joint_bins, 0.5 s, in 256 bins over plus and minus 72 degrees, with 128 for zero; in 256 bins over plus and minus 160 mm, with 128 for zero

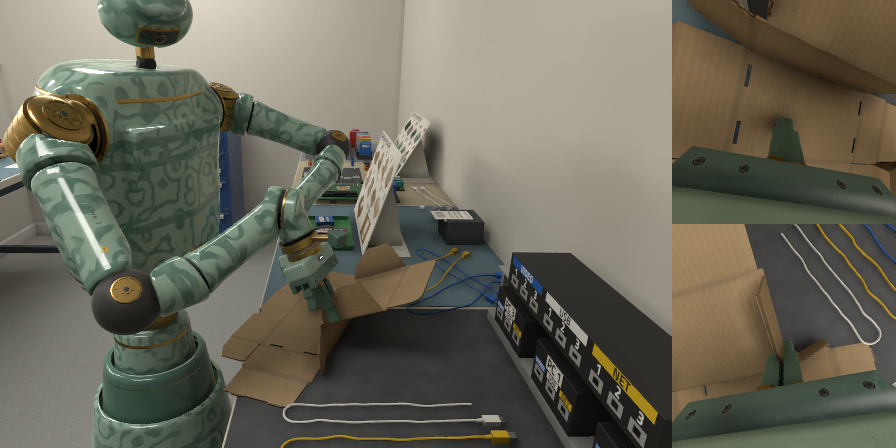R joints 51 24 -59 110 67 -120 105, 502 -101 897, 46 -1 -89, -3 -100 0, 2. L joints 78 29 -112 119 50 -74 132, 403 46 820, 41 -26 -87, -3 -96 27, 0. Torso joints 327. Base. Camera 748 -819 1340, -30 89 -34, 94 33 2

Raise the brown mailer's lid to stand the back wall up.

130 127 129 127 131 127 126 0 128 128 128 128 128 128 128 1 128 128 128 128
